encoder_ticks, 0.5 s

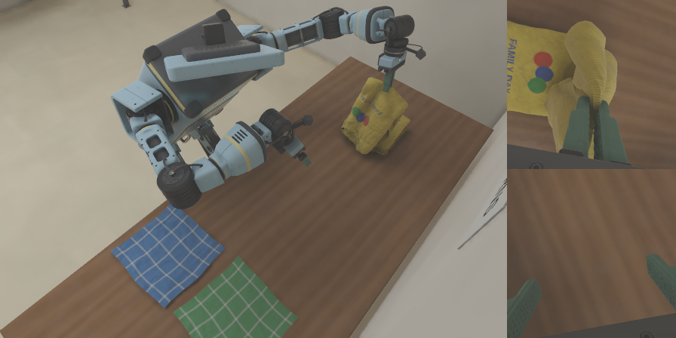R joints 132 25 -81 106 98 -70 6, 482 30 985, 12 49 -86, 97 -24 0, 109. L joints 146 62 -87 80 -79 99 22, 566 433 1057, 24 -15 -96, -1 -99 15, 7. Torso joints 317. Base. Camera 879 -669 1903, -39 47 -79, 74 67 4
3547,2336,1132,3252,3167,1251,2121,109,3713,2753,1055,2960,1147,3173,2296,7,317,0,0,2048

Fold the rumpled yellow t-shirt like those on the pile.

3548,2335,1132,3252,3167,1252,2121,109,3755,2666,1065,3031,1119,3232,2432,7,317,0,0,2048
